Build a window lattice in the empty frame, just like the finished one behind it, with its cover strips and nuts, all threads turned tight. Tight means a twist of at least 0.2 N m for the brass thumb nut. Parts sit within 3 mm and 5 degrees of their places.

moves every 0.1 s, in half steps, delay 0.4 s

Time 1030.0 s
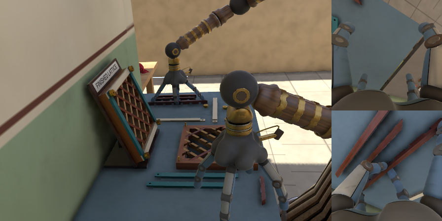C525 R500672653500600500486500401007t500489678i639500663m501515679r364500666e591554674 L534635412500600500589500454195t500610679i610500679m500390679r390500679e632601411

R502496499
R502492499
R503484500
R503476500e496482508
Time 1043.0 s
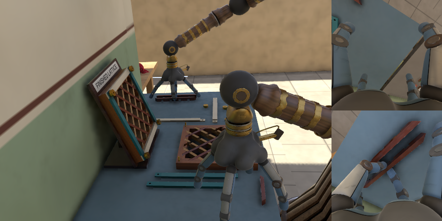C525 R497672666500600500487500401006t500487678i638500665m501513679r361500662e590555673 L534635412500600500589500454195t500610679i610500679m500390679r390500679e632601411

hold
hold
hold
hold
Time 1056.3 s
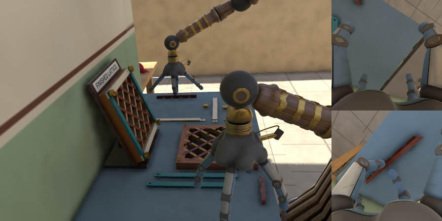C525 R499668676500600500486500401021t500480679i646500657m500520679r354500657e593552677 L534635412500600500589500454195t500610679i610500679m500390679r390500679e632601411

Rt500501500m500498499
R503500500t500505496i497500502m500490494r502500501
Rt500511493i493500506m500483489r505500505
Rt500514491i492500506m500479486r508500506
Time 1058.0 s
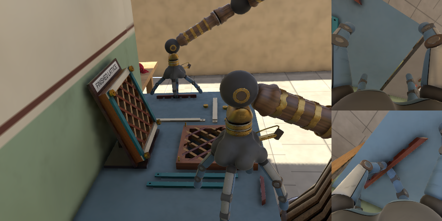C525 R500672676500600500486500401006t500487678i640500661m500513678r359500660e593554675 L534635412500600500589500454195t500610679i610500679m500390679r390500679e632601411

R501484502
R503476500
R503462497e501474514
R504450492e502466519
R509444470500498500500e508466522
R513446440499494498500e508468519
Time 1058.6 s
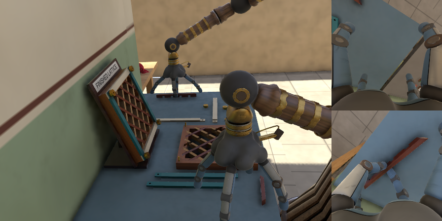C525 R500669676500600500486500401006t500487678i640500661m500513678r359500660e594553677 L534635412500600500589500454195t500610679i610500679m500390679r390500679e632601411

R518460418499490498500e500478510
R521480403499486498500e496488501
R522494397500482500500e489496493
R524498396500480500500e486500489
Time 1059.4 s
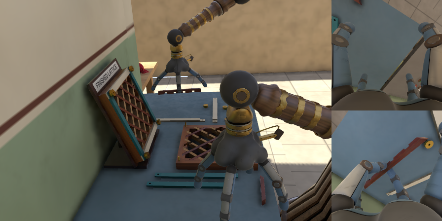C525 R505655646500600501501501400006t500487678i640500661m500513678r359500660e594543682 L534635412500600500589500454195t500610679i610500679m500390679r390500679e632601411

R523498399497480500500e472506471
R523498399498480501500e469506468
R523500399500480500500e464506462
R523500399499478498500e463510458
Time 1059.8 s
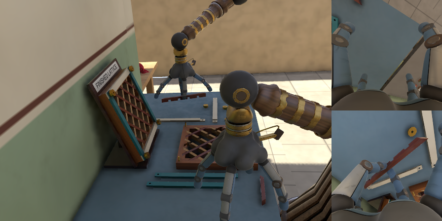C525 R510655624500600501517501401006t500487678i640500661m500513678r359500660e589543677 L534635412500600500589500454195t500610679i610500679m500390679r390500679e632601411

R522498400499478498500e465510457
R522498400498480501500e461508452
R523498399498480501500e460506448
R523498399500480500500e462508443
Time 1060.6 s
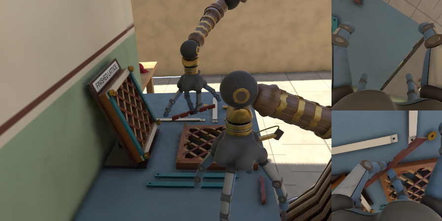C525 R519655578500600500547500412006t500487678i640500661m500513678r359500660e573546658 L534635411500600500589500454195t500610679i610500679m500390679r390500679e632601411

R518518424498492501500e478520438
R514528445498496501500
R509530470
R506526488
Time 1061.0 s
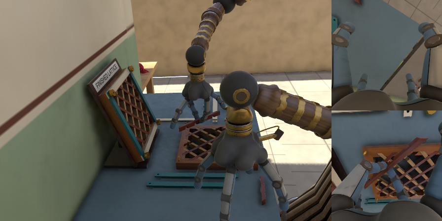C525 R524656556501600500558500418006t500487678i640500661m500513678r359500660e565548643 L534636411500600500589500454195t500610679i610500679m500390679r390500679e632601411

R503514500
R504504502
hold
hold
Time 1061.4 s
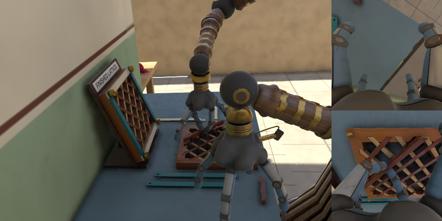C525 R525663547500600500559500419006t500487678i640500661m500513678r359500660e564553636 L534636411500600500589500454195t500610679i610500679m500390679r390500679e632601411

hold
hold
hold
R501498504
hold
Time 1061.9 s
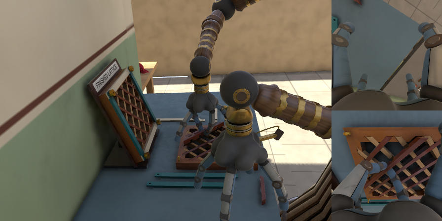C525 R526663547500600500559499419006t500487678i640500661m500513678r359500660e564553636 L534636411500600500589500454195t500610679i610500679m500390679r390500679e632601411

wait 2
R503500500
R503504500
R504506502
R503508503
R501510502
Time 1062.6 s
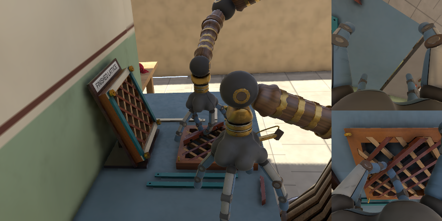C525 R525663547500600500559499419006t500487678i640500661m500513678r359500660e564553636 L534636411500600500589500454195t500610679i610500679m500390679r390500679e632601411

R501510502
R501510502501502502500
R501510502
R501510502500500500500
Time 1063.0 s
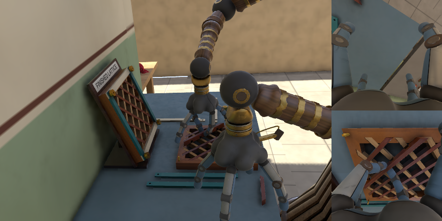C525 R526665547500600500559499419006t500487678i640500661m500513678r359500660e564554636 L534636411500600500589500454195t500610679i610500679m500390679r390500679e632601411

R503510500
R504510502
R503508503
R501506502
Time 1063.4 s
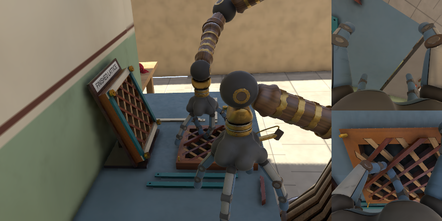C525 R525668547500600500559500419006t500487678i640500661m500513678r359500660e564556635 L534636411500600500589500454195t500610679i610500679m500390679r390500679e632601411

hold
hold
hold
Li506500498r494500498
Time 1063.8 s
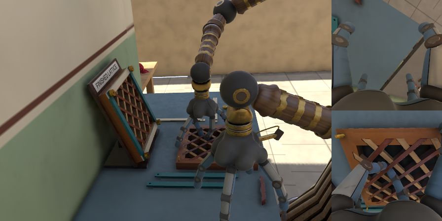C525 R526670547500600500559500419006t500487678i640500661m500513678r359500660e565557634 L534636411500600500589500454195t500610679i610500679m500390679r390500679e632601411

Li516500493r484500493
Li525500486r474500486
Li527500483r473500483
Li519500487r481500487
Li512500491r489500491
Lr495500496
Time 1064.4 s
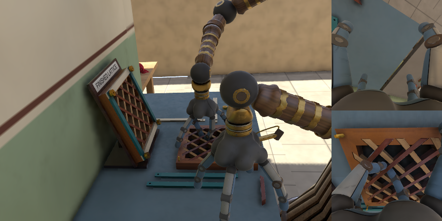C525 R526670547500600500559500419006t500487678i640500661m500513678r359500660e565557634 L534636411500600500589500454195t500610679i620500675m500390679r380500675e632601411

hold
Rt500510494i501500500m500485491r501500500 Lt500497500m500503500
Rt500503498i501500500m500495497r501500500 L505500506t500492500m500509500
R501502502t500499500i499500500m500501500r499500500 L510502512t500488500m500512500
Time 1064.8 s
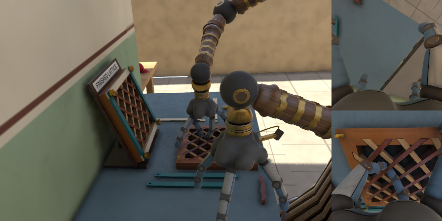C525 R526670547500600500559500419006t500487678i640500661m500513678r359500660e565557634 L534636411500600500589500454195t500610679i644500659m500390679r356500659e632601411

Rt500499500m500501500 L511502517t500490500m500511500
Rt500498500m500501500 L512504518t500493500m500511500e507504502
Rt500498500m500502500 L516506523500498500500t500495500m500511500e511504501
R503496503t500496500i502500499m500504500 L518508529500496500500t500495500m500511500e513508507
R503492503 L522508534500496500500t500494500m500511500e516510513
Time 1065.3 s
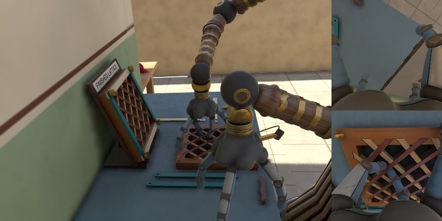C525 R526670547500600500559500419009t500486678i640500661m500515679r360500660e565557634 L535636413500600500589500454178t500599679i645500658m500401679r354500658e633602413

R501488502i503500499r498500499 L525510537500496500500t500492500m500511500e519510513
R503474500i501500501r497500498 L526512541500494500500t500492500m500511500e520510512
R505458503i501500501r498500499e492474512 L527512543502492499500t500492500m500512500e521504506
R509450511t500499500i502500499r498500499e495468522 L525510537502492499500t500492500m500512500e517498499
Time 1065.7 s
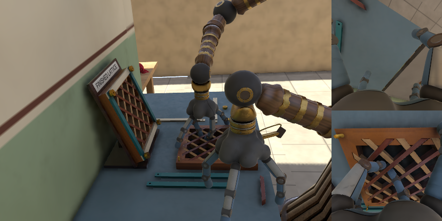C525 R526670548500600500559500419015t500482678i639500661m500517679r359500660e565557634 L538638418500600500589500455157t500591679i645500658m500415679r354500658e637604415

R511450520500502500500i504500497r498500499e500472528 L518508532500494500500t500492500m500512500e515484475
R516452523e502476532 L517508530500496500500t500492500m500512500e513454433
R526454541500504500500e513474548 L524508532502494499500t500492500m500512500e514440422
R543456563500508500500e527474571 L530512540502492499500t500491500m500512500e512448439
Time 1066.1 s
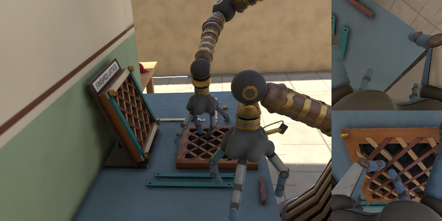C525 R526663548500600500559500419018t500481678i642500661m500519679r356500659e564552637 L543641427500600500592500460133t500581679i645500658m500428679r354500658e642605416

R553464581499512498500e540478584 L532512546503492500500t500489500m500513500e510460456
R556478588499514498500e548484585 L531512547503492500500t500488500m500513500e508470468
R558486590502514499500 L531514547502492499500t500488500m500513500e504480479
R556486588502514499500 L529514546502492499500t500487500m500513500e499482483
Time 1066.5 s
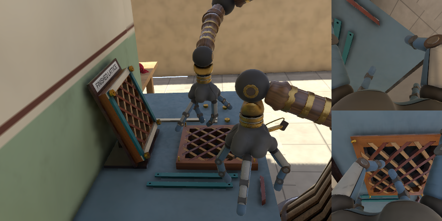C525 R531653555499600500556500417019t500480678i646500658m500519679r354500658e567546649 L548643434500600499594500465108t500571679i645500658m500443679r354500658e645595403

R556486588500514497500 L527514543501492502500t500487500m500513500e496480480
R558486587500514497500 L527514543501492502500t500487500m500513500e494480479
R558486587502514499500 L527514543502494499500t500487499m500514499e489480480
R556484588502514499500 L526514538502496499500t500487499m500512499e485478481
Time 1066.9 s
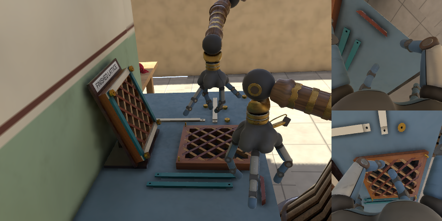C525 R543647574499600500547500412019t500480678i646500658m500519679r354500658e580542669 L554647444500600499596500471078t500556679i645500658m500458679r354500658e646590397

R556486588502514499500 L522516534502496499500t500487500m500507500e482476478
R558486587500514497500 L518516529t500489500m500504500e477474478
R558486587500514497500 L516518523t500488500e477472478
R558484587500514500500 L514522517500498500500t500497498i500500501m500507497r501500501e474470477
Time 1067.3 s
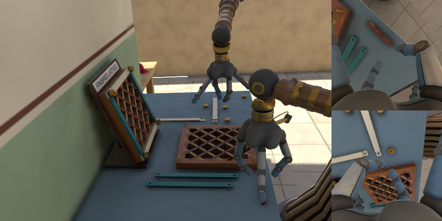C525 R555644594499600500537500407019t500480678i646500658m500519679r354500658e597537685 L560650453500600499597500477045t500539679i645500658m500474679r354500658e644585393

R558484587500512500500 L509530511t500501500i501500500m500500499r500500499e472470479
R557486585502512499500 L505536503t500499500m500499500e471470480
R555486584502512499500 L503536500t500493498i498500501m500506497r502500502e468468480
R554486582502510499500 L500534500t500487494i493500506m500516491r505500504e468468480
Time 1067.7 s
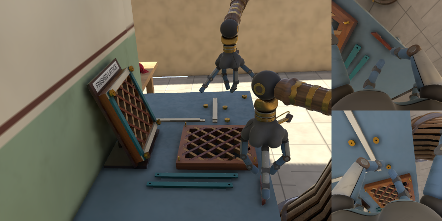C525 R568641613500600500527500404019t500480678i646500658m500519679r354500658e618530699 L564654459500600500598500478024t500523679i646500658m500480679r354500658e639579388

R549486573500508500500 L502528499t500486493i492500506m500520488r508500506e478480489
R542490564 L502522499t500503503i503500498m500492504r498500498
R531492547 L502514499t500506504i504500497m500491506r496500497
R521494529 L502510499t500507505i506500495m500486508r494500496
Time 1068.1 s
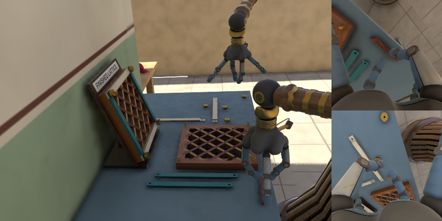C525 R580638632500600500518500402019t500480678i646500658m500519679r354500658e641521707 L565662460500600499598500479016t500520677i644500659m500484677r355500658e631572384

R511496514 Lr497500498
R504498505
hold
hold
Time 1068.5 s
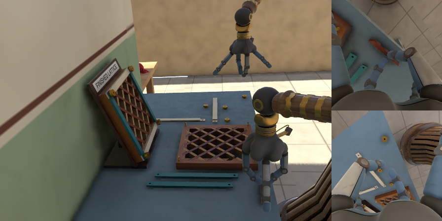C525 R588636645499600500515500401019t500480678i646500658m500519679r354500658e654514709 L565667460500600500598500479013t500518677i645500659m500486676r356500659e630572384

hold
hold
R503500497
L502500499
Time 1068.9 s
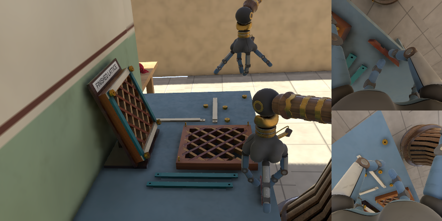C525 R589635646500600500516500401019t500480678i646500658m500519679r354500658e654514709 L565667460500600500598500479020t500520679i645500659m500480679r354500658e630572384

hold
L502500499
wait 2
L502514499500502500500t500495500m500504500
L502526499t500494500m500505500
L502522499t500494500m500506500
L502512499t500494500m500506500
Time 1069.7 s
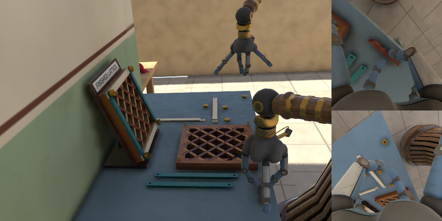C525 R589636646500600500515500401019t500480678i646500658m500519679r354500658e654514709 L564667460500600500598500479020t500520679i645500659m500480679r354500658e630572384

L501504502m500506500
Lt500495496i500500499m500508495r501500500
R502500499 Lt500490492i497500503m500516489r504500504
Lt500485490i493500506m500521485r508500506
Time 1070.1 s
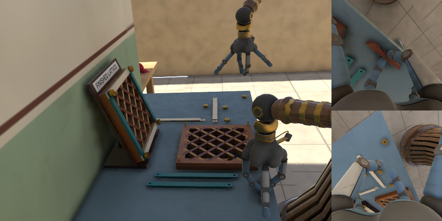C525 R589636646500600500515500401019t500480678i646500658m500519679r354500658e654514709 L564672460500600500598500478009t500514680i645500659m500485680r354500658e630573385

Li503500497r497500497
Lt500486492i503500497r497500497
Li503500497r497500497
L502500499r497500497
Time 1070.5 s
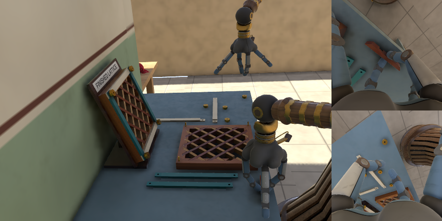C525 R589636646500600500515500401019t500480678i646500658m500519679r354500658e654514709 L564672460500600500598500478006t500513678i640500663m500487679r360500663e630574385

Li503500497
Li503500497r497500497
hold
hold
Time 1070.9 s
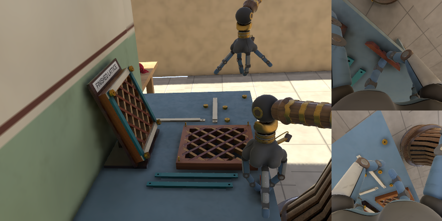C525 R589636646500600500515500401019t500480678i646500658m500519679r354500658e654514709 L564672460500600500598500478006t500513678i638500664m500487678r357500660e630574385

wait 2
L503496500
L503492500
L502486499
L502478499
L501464502
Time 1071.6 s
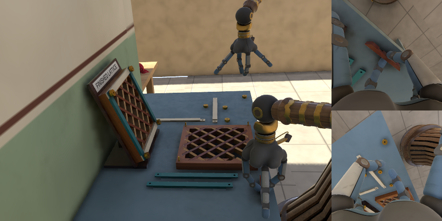C525 R589636646500600500515500401019t500480678i646500658m500519679r354500658e654514709 L564672460500600500598500478006t500513678i636500666m500487678r354500657e630574385

L501452507500504500500
L497446528500512500500
L490448552500522500500
L487464567500530500500
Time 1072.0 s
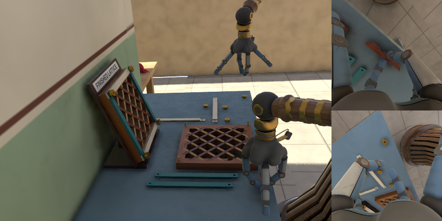C525 R589636646500600500515500401019t500480678i646500658m500519679r354500658e654514709 L564668460500600500598500478006t500513678i636500666m500487678r354500657e630572384

L487482573500534500500
L487492575500536500500
L487496575502536499500
L487500575502536499500
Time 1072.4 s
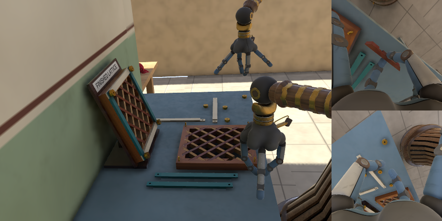C525 R589636646500600500515500401019t500480678i646500658m500519679r354500658e654514709 L563657468500600500594500466006t500513678i636500666m500487678r354500657e619570385

L487500575501534502500
L488504574501534502500
L488508571501534502500
L491520562500526500500
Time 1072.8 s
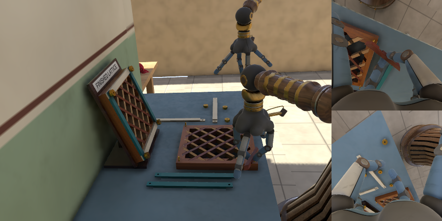C525 R589636646500600500516500401019t500480678i646500658m500519679r354500658e654514709 L559655485501600500581499442006t500513678i636500666m500487678r354500657e601572393

L494530549500516500500
L496530529501508502500
L499524511
L500514500
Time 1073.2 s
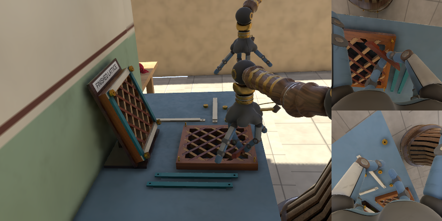C525 R589636646500600500515500401019t500480678i646500658m500519679r354500658e654514709 L556657502500600500564500423006t500513678i636500666m500487678r354500657e586575405

hold
hold
hold
L502500499
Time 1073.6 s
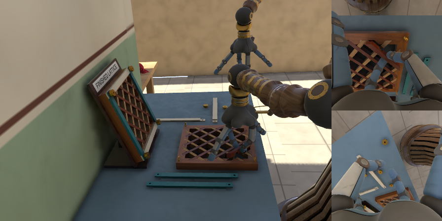C525 R589636646500600500516500401019t500480678i646500658m500519679r354500658e654514709 L555663507500600499559499420006t500513678i636500666m500487678r354500657e584577409

L502502499
L502506499500502500500
L502510499
L502510499
L502510499
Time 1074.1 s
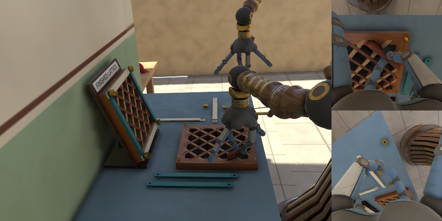C525 R589636646500600500515500401019t500480678i646500658m500519679r354500658e654514709 L555664507500600500560500420006t500513678i636500666m500487678r354500657e585578409

L502510499
L502510499
L502510499
L502510499
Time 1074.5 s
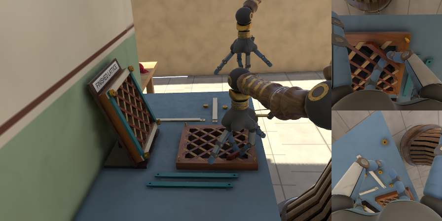C525 R589636646500600500515500401019t500480678i646500658m500519679r354500658e654514709 L555666507500600500559500419006t500513678i636500666m500487678r354500657e585578409

L502510499
L503510497
L503508497
L502504499
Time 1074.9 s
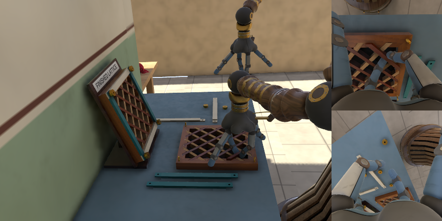C525 R589636646500600500515500401019t500480678i646500658m500519679r354500658e654514709 L555668507500600500559500419006t500513678i636500666m500487678r354500657e585579410

hold
hold
Rt500496502m500505501
Rt500474508m500527507
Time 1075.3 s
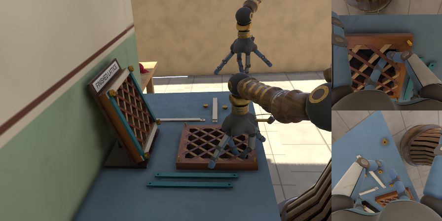C525 R589636646500600500515500401019t500480678i646500658m500519679r354500658e654514709 L555670507500600500559500419006t500513678i636500666m500487678r354500657e586579410

Rt500443509m500557508
Rt500431501m500576500
Rt500446495m500561494
Rt500463491m500539491
Rt500480494
hold
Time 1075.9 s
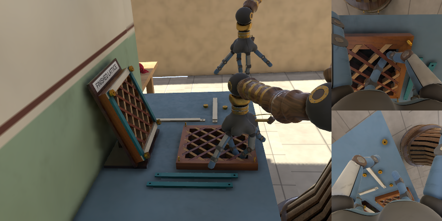C525 R589636646500600500515500401100t500438688i646500658m500558688r354500658e654514709 L555670507500600500559500419006t500513678i636500666m500487678r354500657e586579410

hold
R492500494t500512500m500497500 Lt500491495i502500498m500513492r501500501
R480502488t500515500m500491500 L502502499t500498499i501500500m500503498r501500500
R464506481t500513500m500489500 Lt500501500m500499500r499500500
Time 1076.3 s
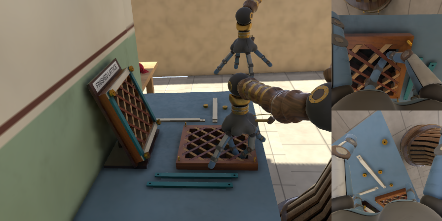C525 R589636646500600500515500401195t500390679i646500658m500609679r354500658e654514709 L555670507500600500559500419006t500513678i636500666m500487678r354500657e586579410

R449508475500502500500t500507499m500489499 Lt500502500m500499500r499500499
R435510468t500505500m500489500 Lt500502500i500500501m500499500
R426512462502502499500t500504500m500489500 L502498499t500502500i501500500m500498500
R419514460500504500500t500505500m500488500 L502494499t500504500m500496500
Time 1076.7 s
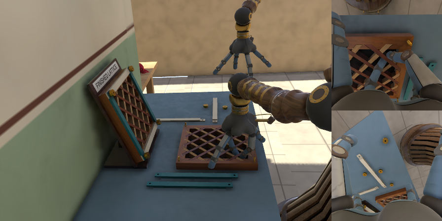C525 R586636644500600500516500401182t500401679i646500658m500603679r354500658e649516708 L555670507500600500559500419008t500513679i635500667m500486679r355500657e586579410

R419514460t500507500m500489500 L502488499t500503500
R419512460501502502500t500507500m500489500 L502474499i505500496r500500501
R418512459501504502500t500508500m500488500 L501458494t500501500i507500494
R418514459t500507500m500488500e420524462 L499440483500496500500i508500494
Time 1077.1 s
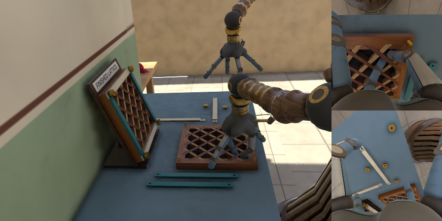C525 R570639637501600500514500401161t500408679i646500658m500589679r354500658e631523704 L555670507500600500559500419012t500516679i636500666m500484679r354500657e586579410

R418514459500502503500t500508500m500488500e423520459 L495430468500492500500i506500495
R418514459500504503500t500508500m500488500 L490436444500486500500
R418514459t500508500m500488500 L485450422502480499500e536460443
R419512460501504502500t500508500m500488500 L484466410502478499500i501500499
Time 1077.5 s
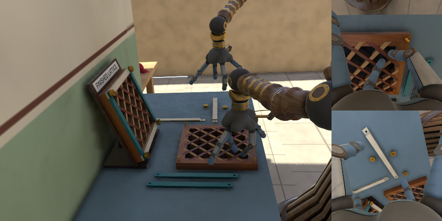C525 R551642628501600500511500401137t500418679i646500658m500574679r354500658e613530697 L555663506500600500559500419018t500519679i641500662m500481679r354500657e585576407

R419512460t500511500m500488500 L481476407500476500500
R416514460500504503500t500512500m500487500 L481482404499474498500
R417514462t500512500m500487495e439520441 L481484404499474498500
R420516462500502503500t500512500m500487490e438514437 L481484407498474501500
